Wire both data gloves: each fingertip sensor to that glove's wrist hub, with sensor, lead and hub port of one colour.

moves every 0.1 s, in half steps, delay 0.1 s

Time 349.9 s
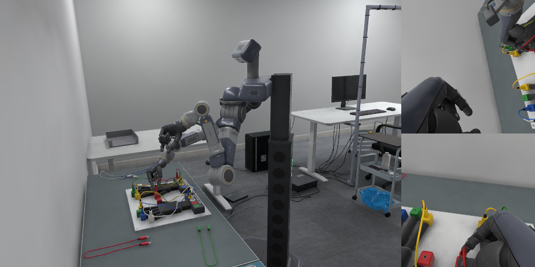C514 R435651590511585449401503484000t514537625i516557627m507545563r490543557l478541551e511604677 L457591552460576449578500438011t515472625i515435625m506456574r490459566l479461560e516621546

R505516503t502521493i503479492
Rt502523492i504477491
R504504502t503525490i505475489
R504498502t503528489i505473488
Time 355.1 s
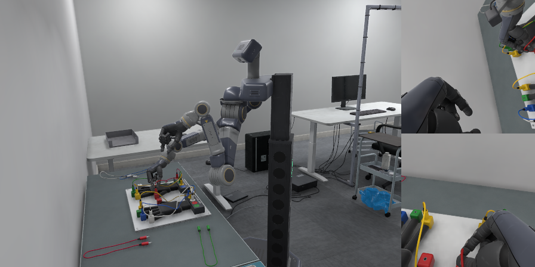C514 R435650589508585448401499483000t517538624i516553626m506544567r491540559l479540554e511605677 L457591552460576449578500438011t515472625i515435625m506456574r490459566l479461560e516621546

Rt498508497i501492497m500500501r499502500l500501500
Rm500500502r499502502l500500502
hold
Rm500500502r500500502
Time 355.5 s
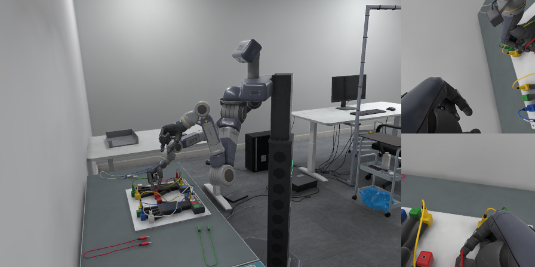C514 R435651590508586449401500484000t518537624i517553626m506544567r490541559l478541554e511605677 L457591552460576449578500438011t515472625i515435625m506456574r490459566l479461560e516621546

R510524502
R508516500503500497500l501500501
R507506499501500499500t498510498m500500501r500500501
R507500499500500500500
R506496500
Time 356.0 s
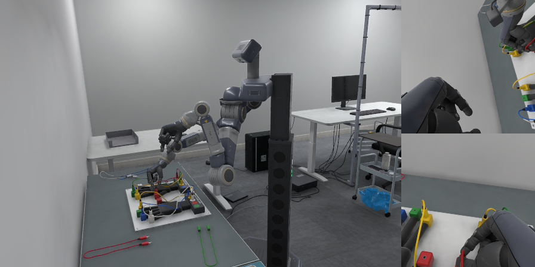C514 R435651589509586449401500484000t517536624i517553626m506544569r490541561l479540556e511605677 L456591552460576449578500438011t515472625i515435625m506456574r490459566l479461560e516621546

R504496499t500511497i502490497
Rt500512496i502488496m500500499r500500499l500500499
Rt501513495i502487495
Rt501514495i502485494m500500498r500500498
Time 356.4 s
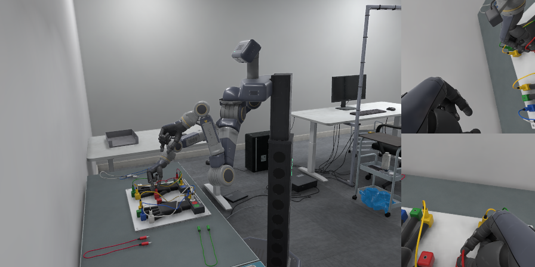C514 R435650589509586449401500484000t515538625i517554626m506544569r490541561l479540555e511605677 L456591552460576449578500438011t515472625i515435625m506456574r490459566l479461560e516621546

Rt501514495l500500499 L503500500500498500500
Rt500509497i501491497m500500501r500500501l501500500 L500504497501492499500
R504496502t500498499i499503499m500499504r500499503l501499502 L498510491501484499500
R502486509t500491500i499510500m500500506r500498504l501498503 L495516486503476497500
R502472517t500490500i499511499m500500502l500498503e493494519 L491520481504470499500
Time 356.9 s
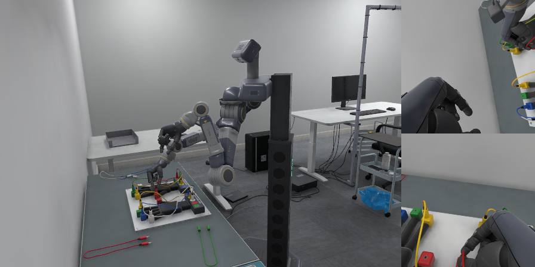C514 R435650589509586449401500484000t515537624i516555626m506544569r490541561l479540555e511605677 L456592550464577448582499443011t515472625i515435625m506456574r490459566l479461560e516621546

R504458531501500501500m500500502r500500502l500500502 L490522480504466499500
R510450547504500502500t500497500i499504500m500500502r500500502 L488524478506464497500
R525450564511502501500l500501501 L487524477507462499500
R538454576515502502500r500501501 L487524474506462500500
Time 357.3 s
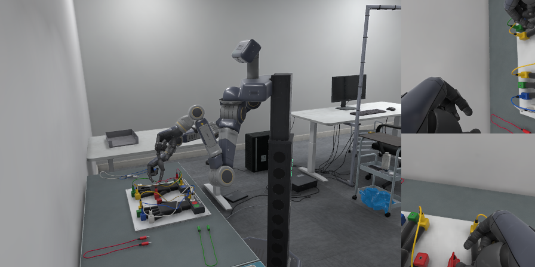C514 R436642596508586450401499484011t515528624i515566625m506543573r490540565l479539558e511605684 L454598545480580444594499465011t515472625i515435625m506456574r490459566l479461560e516623550

R548460583518502502500i500499500l500500501 L489524472504464499500
R552464585520504501500e518510559 L489524472506464500500
R552468585520504501500e519506558 L487526471506462500500
R552470585518502502500e523508552 L486526472506464500500
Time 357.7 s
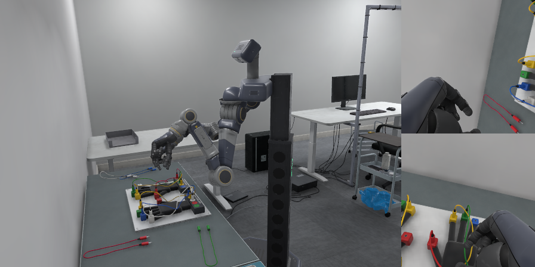C514 R445633614505592462401499487012t515528624i515566625m506544574r490540566l479539560e515609697 L451604539497583444600500494011t515472625i515435625m506456574r490459566l479461560e516625553

R553472584520502501500e524508548 L486526472506464500500
R555472585520502501500e524506545 L487526471505464503500
R555472585518502500500e527504545 L489524470505464503500
R555474585518502500500e527504543 L489526470505464503500
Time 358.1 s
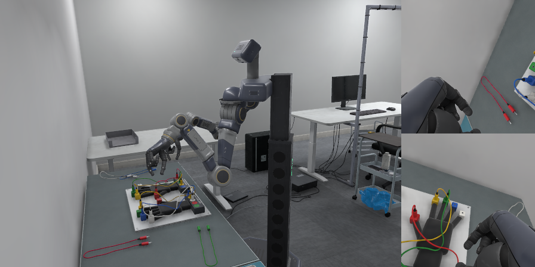C514 R456627633502597475401499489011t515528624i515565625m506544574r490540566l479539560e521611709 L448610532511586450598500522011t515472625i515435625m506456574r490459566l479461560e514625554

R555476585520502501500e529502541 L489526470505462503500
R555476585520502501500e530500543 L489526470505462503500
R555476585518502500500e532498541 L488526468505464503500
R556478584518502500500e533498540 L488528468504464504500
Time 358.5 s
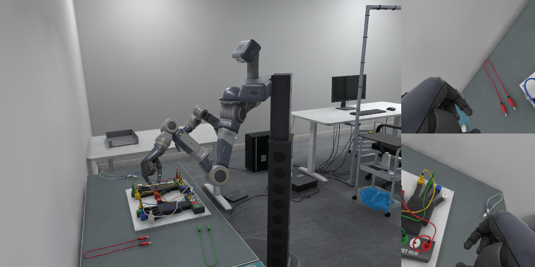C514 R467621652500599488400499491011t515528624i515565625m506544574r490540566l479539560e528612718 L446616526523588459587500549011t515472625i515435625m506456574r490459566l479461560e511624554

R555476585518504500500e533496540 L489526470504464504500
R556476587518504500500e536494540 L490526468504464504500
R556478587520502501500e540492539 L490528468503464506500
R555478585521502500500e543492539 L490528468504464507500
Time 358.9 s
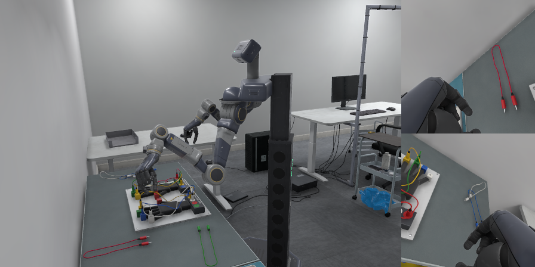C514 R479616671499600501400499494011t515528624i515565625m506544574r490540566l479539560e537612727 L443623519531590470570500572011t515472625i515435625m506456574r490459566l479461560e507622554

R555476585520502498500e547486541 L490528468504464507500
R555476585518502500500e556466560 L490530468503464506500
R555478585518502500500e568442579 L492530470503464506500
R556478587518504500500e582426580 L493530471503464506500
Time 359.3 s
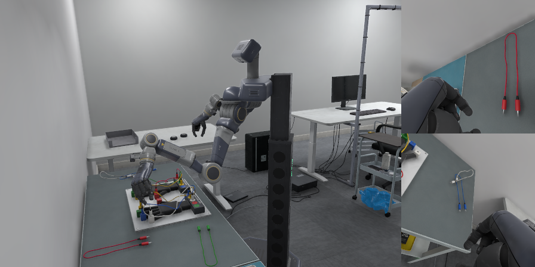C514 R490611687499599514400499495011t515528624i515565625m506544574r490540566l479539560e548608737 L441629513534592481550500587011t515472625i515435625m506456574r490459566l479461560e503620553

R555478585518504500500e597424569 L492530470501464507500
R556478584518502500500e607448541 L492532470501464507500
R556478584517502498500e611478513 L492534470501464507500
R555478582517504501500e612494491 L493536471500464508500
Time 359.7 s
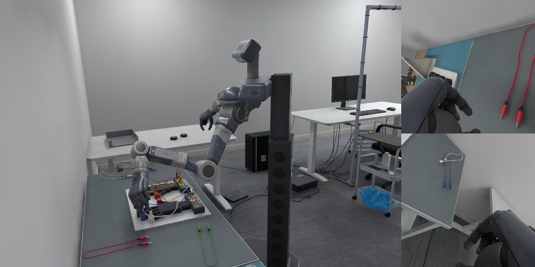C514 R502607707499596528400499497011t515528624i515565625m506544574r490540566l479539560e570594751 L438636506533594492524500597011t515472625i515435625m506456574r490459566l479461560e498617552

R553478584518504500500e610498479 L493540471500462508500
R553478584518504500500e607502469 L494542473500464506500
R555476585518504500500e593518454 L497546476500466506500
R556476584518504500500 L498548480498470507500
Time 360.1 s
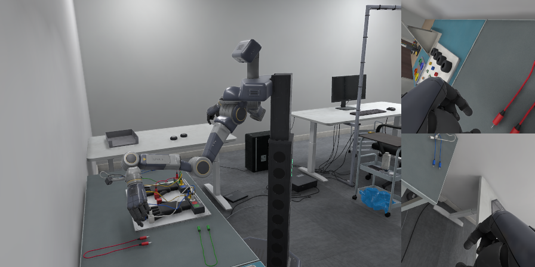C514 R515601728500591542400500500011t515528624i515565625m506544574r490540566l479539560e595593747 L436646500529596503492500600011t515472625i515435625m506456574r490459566l479461560e492612552

R553476584521504500500e561532442 L501546486498480504500
R553478584521504500500e529554442 L502540493500488503500
R551478578518502500500e497564449 L501524499
R546480569517502498500e480558459 L503506500499500501500
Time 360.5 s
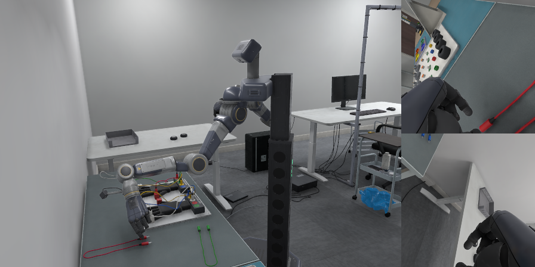C514 R527595747501584555400499503011t515528624i515565625m506544574r490540566l479539560e608602734 L436657496525596507475500597011t515472625i515435625m506456574r490459566l479461560e488608551

R535484554514504498500e476542473
R526488538511504498500e481526488
R516494521507500499500e489514494
hold
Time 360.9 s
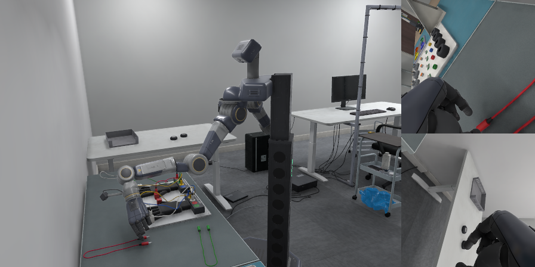C514 R534592760503577563400500505011t515528624i515565625m506544574r490540566l479539560e604612727 L436658496525597506475500597011t515472625i515435625m506456574r490459566l479461560e488609552

hold
R501498499
L501500501t500498500i500501500
L504510502499500499500t501493498i501506498m500500499r500500499l500500499
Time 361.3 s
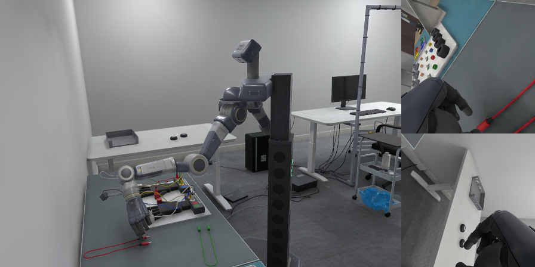C514 R535591760503577564400500504011t515528624i515565625m506544574r490540566l479539560e604612727 L436658496525597506475500597011t515472625i515435625m506456574r490459566l479461560e488609552

L506520500497500500500t500498500i500501500m499500500r500501500l500499500
L507526499497502500500m500500501l500499500
L508526500497502500500i499498501m500500501r500500501l500500501
L504522502t500501500
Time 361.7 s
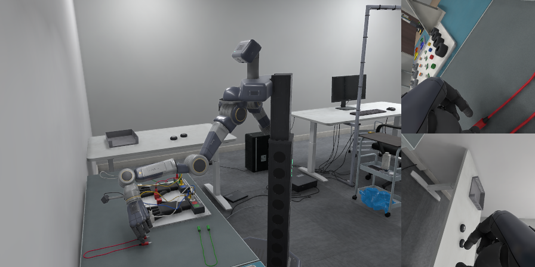C514 R535591760503577564400500504011t515528624i515565625m506544574r490540566l479539560e604612727 L436662496526597505476502597007t515469624i515436625m506456574r490460566l479460559e489610552

R503500500 L501518501
L501514499i500501500
L503508500
L504508502t501500500
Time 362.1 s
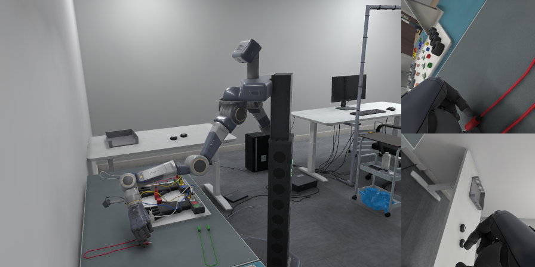C514 R535591761503577564400500504011t515528624i515565625m506544574r490540566l479539560e604612727 L436666496525597504476503597009t514470624i515436626m506456574r490460566l479461560e489610553

L504508499
L504508499
Lt502501501
Lt502497501i501504500
L506508500t502496500i501505500
L507510502t501495500i500505500
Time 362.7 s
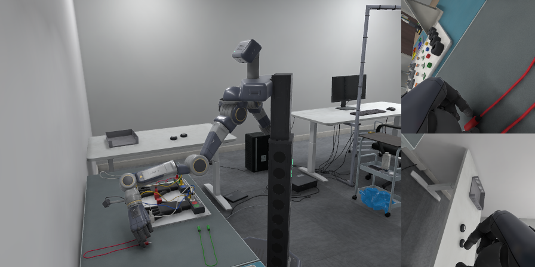C514 R535591761503577564400500504011t515528624i515565625m506544574r490540566l479539560e604612727 L436666497525597504476502597007t514469624i515437626m506456574r490460566l479461560e489610553

Lt501494500i500505500
Li500505500
Lt501493500i501506500
Lt501496499i500503499
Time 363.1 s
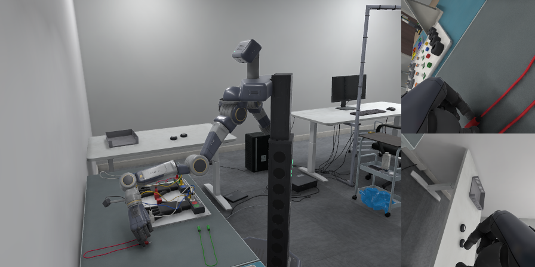C514 R535591761503577564400500504011t515528624i515565625m506544574r490540566l479539560e604612727 L436666497525597504476502597002t514467625i516443626m506456574r490460566l479461560e489611553

Lt502490497i502508497m500500499r500500499l500500499
Lt503484494i503514494m500500497r500500497l501500497
Lt503481493i503516493
Li502515494m500500497r500500497l501500497
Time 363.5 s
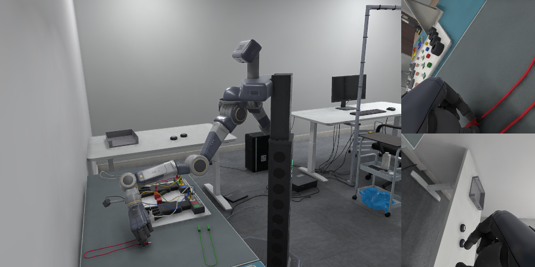C514 R535591761503577564400500504011t515528624i515565625m506544574r490540566l479539560e604612727 L436666497525597504476502597000t514466625i517445626m506456573r490460565l479461559e489611553

L507508499i502515494m500500497r500500497l501500497
L507492499m500500497r500500497
L506472497m500500497r500500497l500500498
L509458498500508500500t503484495i501513495m500500497r500500497l500500498
